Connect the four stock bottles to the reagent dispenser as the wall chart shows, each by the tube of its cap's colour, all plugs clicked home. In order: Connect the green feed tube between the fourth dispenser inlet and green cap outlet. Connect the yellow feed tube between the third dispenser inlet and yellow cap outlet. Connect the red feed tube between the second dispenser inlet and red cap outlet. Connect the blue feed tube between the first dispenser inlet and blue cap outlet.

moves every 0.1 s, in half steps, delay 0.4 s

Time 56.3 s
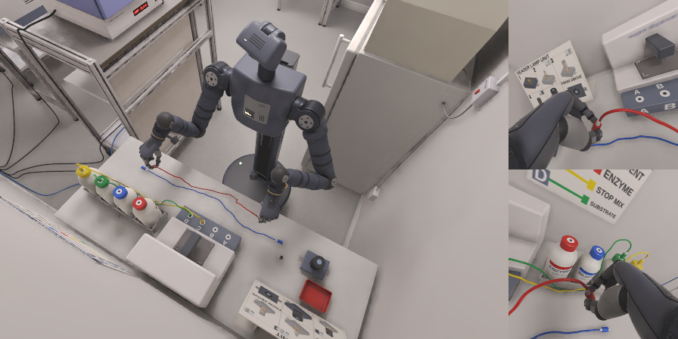C561 R399759397501597478423487438003t515535624i516561626m506545563r490543556l478542551e435781465 L517774344479598492514511598003t515466624i515440626m506455563r490458556l478458551e596774392

R480490435476510478500t502518493i502482493e500490475 L427536489505492530500t503478492i503522491
R481496433476510478500t503521492i503481492e498490482 L429540489505492530500t504475490i505524490
R479502433477510480500t503523491i504479491e496492487 L429540489505492530500t504473488i505526488
R480504443478508484500t503526489i504476489e494492494 L436538489504492526500
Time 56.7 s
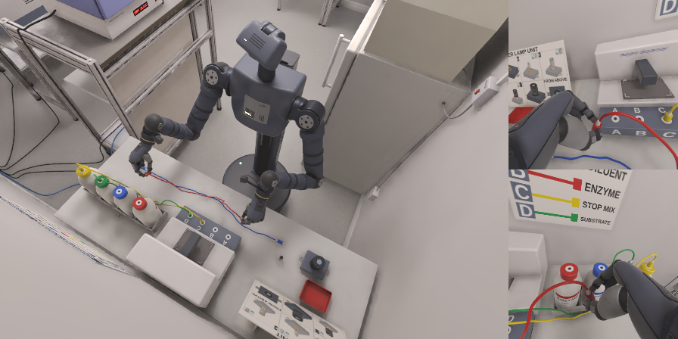C561 R396752382516589458415490448003t515535624i516561625m506545563r490543556l478542551e431776458 L499777343456590494504508600003t515465625i516440626m506455563r490457556l478458551e584781397

R486504454483508486500e496494495 L447532491503494522500e471508520
R490502469489506491500i502476489e500498494 L465522494502496514500t504474489i505527488e487504506
Rt506521492i499479491 L487510498500498506500e497502499
Rt509517494i498481492 Lt504477491i504524490
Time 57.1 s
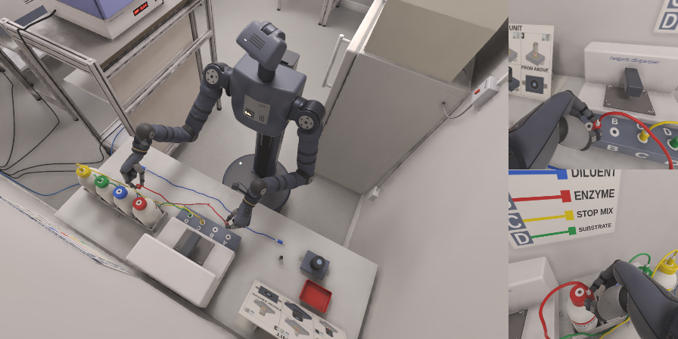C561 R391750367526577441410497456003t515535624i516560625m506545563r490543556l478542551e429773453 L482785340437578496497503600002t515465624i516441626m506455563r490457556l478458551e574786404

R501500502t510509498i496489496 Lt503485495i503516494
Rt510509498 Lt503488496i502513495
Ri499489496
Rt504512496i502491497 Li502513496
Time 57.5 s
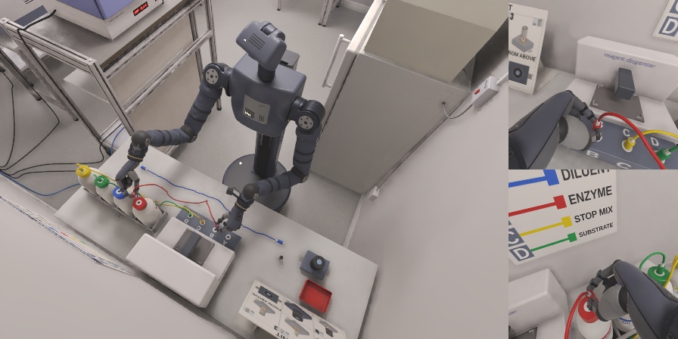C561 R389750359529569434409500459000t510537623i521559625m506545563r490543556l478542551e429772452 L473789339429570495494501600002t515465624i516440626m506455563r490457556l478458551e570787406

hold
Rt499512496
hold
L499500498
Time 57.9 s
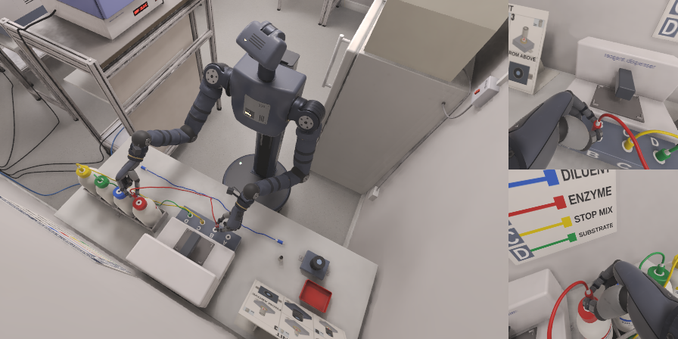C561 R389750359529569434409499460003t519534624i516560625m506545563r490543556l478542551e429772452 L473789339429570495494501600003t515466624i516440625m506455563r490457556l478458551e570787406

Ri501489497
hold
hold
hold
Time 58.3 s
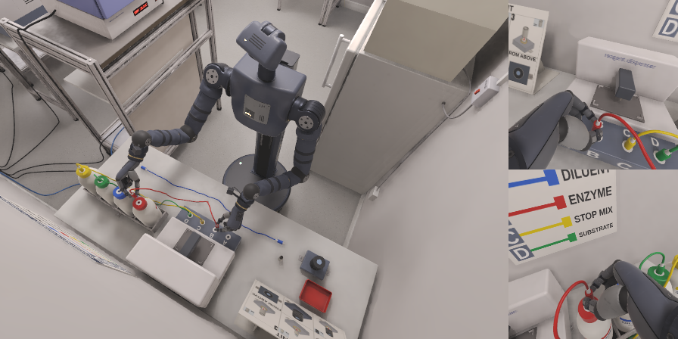C561 R389750359529569434409499460003t518535624i516561625m506545563r490543556l478542551e429772452 L473789339429570495494501600003t515465624i516440626m506455563r490457556l478458551e570787406

hold
hold
Rt500510497i502488496
hold
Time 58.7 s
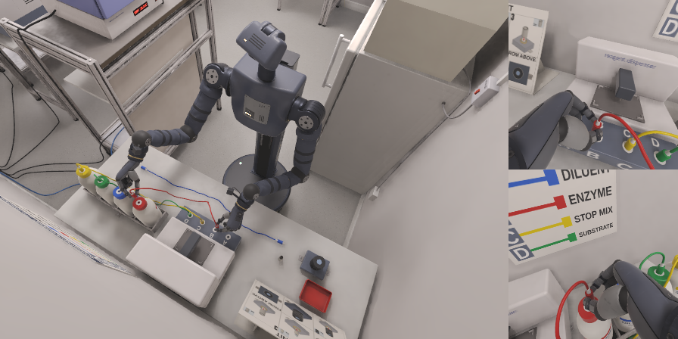C561 R389751359529569434409499460003t517535624i516561625m506545563r490543556l478542551e429772452 L473790339429570495494501600003t515465624i516440626m506455563r490457556l478458551e570787406

hold
hold
hold
hold
hold
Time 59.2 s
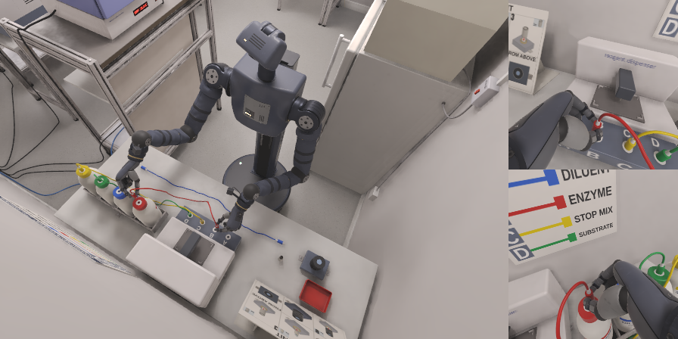C561 R389751359529569434409499460003t517535624i516561625m506545563r490543556l478542551e429772452 L473789339429570495494501600003t515465624i516440626m506455563r490457556l478458551e570787406

hold
hold
hold
hold
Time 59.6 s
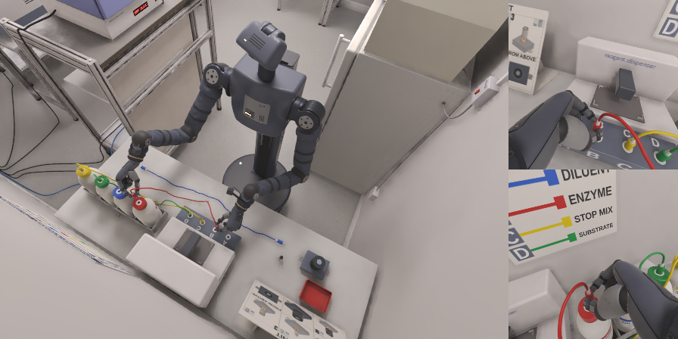C561 R389751359529569434409499460003t516535624i516560625m506545563r490543556l478542551e429772452 L473789339429570495494501600003t515465624i516440626m506455563r490457556l478458551e570787406

Rt500511496
hold
hold
hold
hold
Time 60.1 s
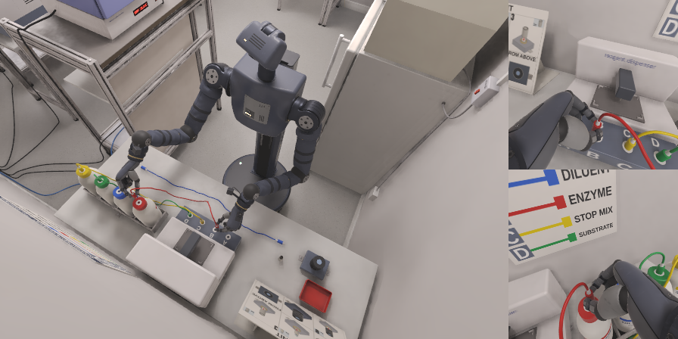C561 R389751359529569434409499460003t516535624i516560625m506545563r490543556l478542551e429772452 L473789339429570495494501600003t515465624i516440626m506455563r490457556l478458551e570787406

hold
hold
hold
hold
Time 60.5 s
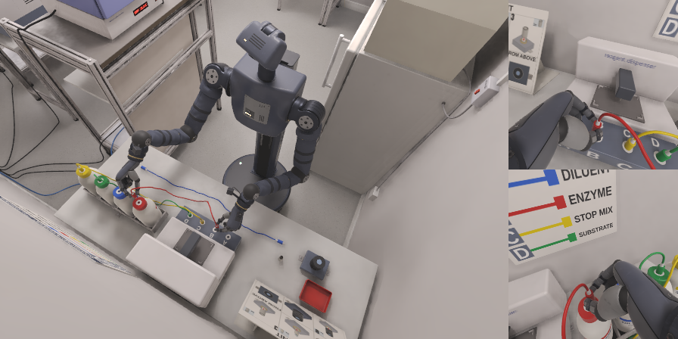C561 R389751359529569434409499460003t515535624i516560625m506545563r490543556l478542551e429772452 L473789339429570495494501600003t515465624i516440626m506455563r490457556l478458551e570787406

hold
hold
hold
hold
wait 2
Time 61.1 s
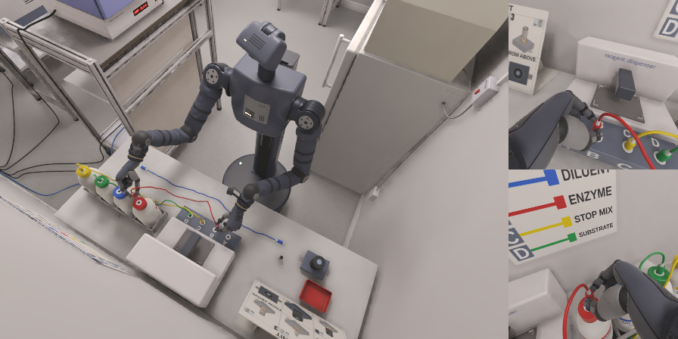C561 R389751359529569434409499460003t515535624i516560625m506545563r490543556l478542551e429772452 L473789339429570495494501600003t516465624i516440626m506455563r490457556l478458551e570787406

hold
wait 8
Lt502488497i502514495
hold
hold
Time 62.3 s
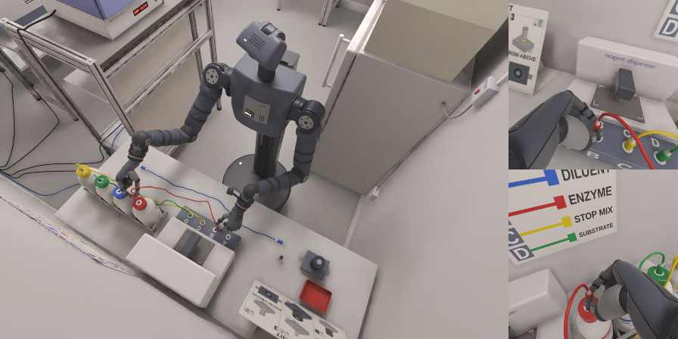C561 R389751359529569434409499460003t515535624i516560625m506545563r490543556l478542551e429772452 L473789339429570495494501600003t516465624i516440626m506455563r490457556l478458551e570787406

hold
hold
hold
hold
hold
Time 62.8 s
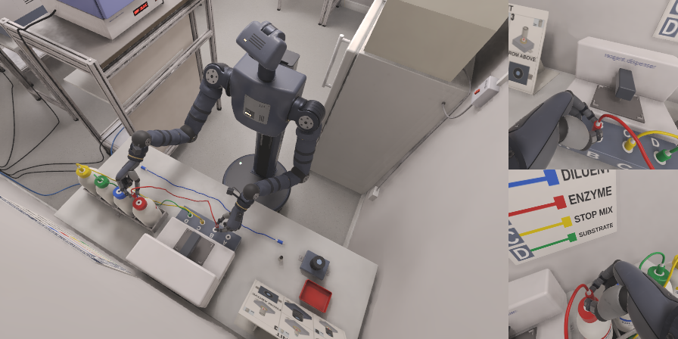C561 R389751359529569434409499460003t515535624i516560625m506545563r490543556l478542551e429772452 L473789339429570495494501600003t515466625i516441626m506455563r490457556l478458551e570787406

hold
hold
hold
hold
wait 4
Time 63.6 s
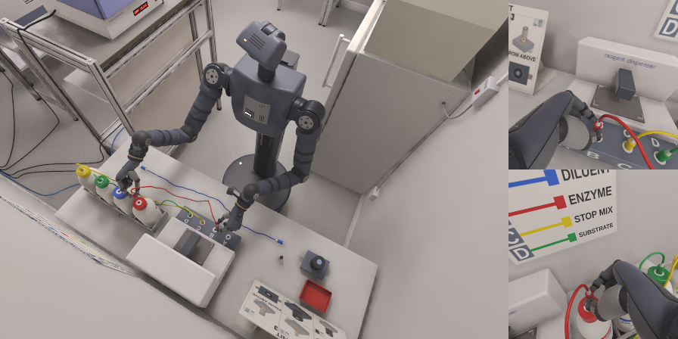C561 R389751359529569434409499460003t515535624i516560625m506545563r490543556l478542551e429772452 L473789339429570495494501600003t515466625i516441625m506455563r490457556l478458551e570787406

hold
hold
hold
Rt503511497
Lt502486496
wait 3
